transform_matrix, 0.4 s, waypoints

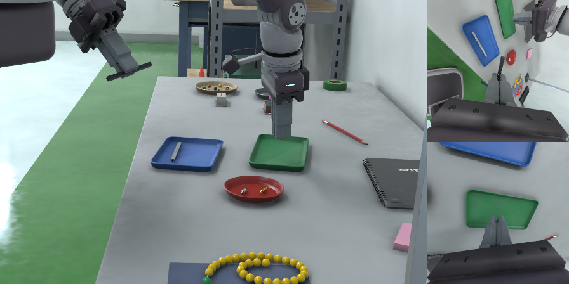R 604 -207 857, 18 6 -98, 59 79 16, 5. L 416 -3 965, 10 -71 -70, -10 -71 70, 6. Camera -375 -872 1201, 73 61 -30, 65 -76 3
right matrix: -0.785 0.592 0.183 0.604 0.609 0.791 0.056 -0.207 -0.112 0.155 -0.982 0.857; gripper: 0.005
left matrix: 0.990 -0.097 0.099 0.416 0.002 -0.706 -0.708 -0.003 0.139 0.701 -0.699 0.965; gripper: 0.006

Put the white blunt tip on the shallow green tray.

right matrix: -0.783 0.592 0.190 0.603 0.611 0.790 0.056 -0.208 -0.117 0.160 -0.980 0.847; gripper: 0.000
left matrix: 0.990 -0.099 0.099 0.416 0.001 -0.706 -0.709 -0.003 0.140 0.702 -0.699 0.965; gripper: 0.000
